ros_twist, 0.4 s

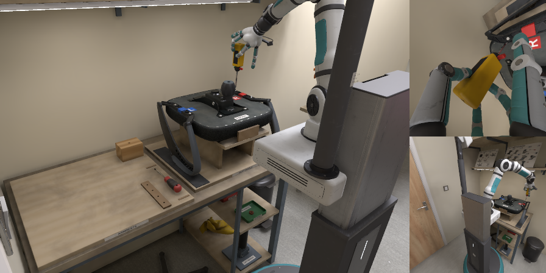R 708 -202 459, 67 10 -73, -13 99 1, 40, tips 0 -31 145, 96 -31 142, 17 20 146, -17 20 146, -89 -29 145. Base. Camera -426 854 791, 71 -54 -46, -60 -80 2

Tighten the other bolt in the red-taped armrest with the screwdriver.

twist: {linear: {x: -0.149, y: 0.016, z: 0.059}, angular: {x: -0.04, y: 0.02, z: -0.30}}
gripper: {position: 0.025}
thumb: {thumb_x: 0.000, thumb_y: 0.000, thumb_z: 0.000}
index: {index_x: 0.000, index_y: 0.000, index_z: 0.000}
middle: {middle_x: 0.000, middle_y: 0.000, middle_z: 0.000}
ring: {ring_x: 0.000, ring_y: 0.000, ring_z: 0.000}
little: {little_x: 0.000, little_y: 0.000, little_z: 0.000}
cmd_vel: {linear: {x: 0.000, y: 0.000}, angular: {z: 0.000}}
